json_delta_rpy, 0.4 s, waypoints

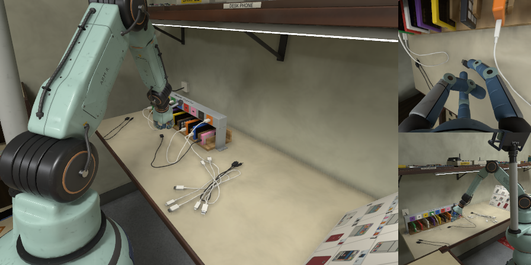R 434 413 77, 30 49 -81, -42 -70 -58, 26, tips 0 29 103, 15 6 152, -16 7 152. Base. Camera -15 -441 536, 54 70 -46, 80 -60 1

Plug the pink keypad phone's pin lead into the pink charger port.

{"arm": {"position": {"x": -1.4, "y": 6.7, "z": -31.7}, "rotation": {"roll": 3.2, "pitch": -1.5, "yaw": 11.0}, "thumb": {"thumb_x": 0.0, "thumb_y": 0.7, "thumb_z": -0.1}, "index": {"index_x": -0.1, "index_y": 0.0, "index_z": 0.0}, "middle": {"middle_x": 0.1, "middle_y": 0.0, "middle_z": 0.0}}, "base": {"forward": -0.1, "left": 0.0, "turn_left": 0.0}}
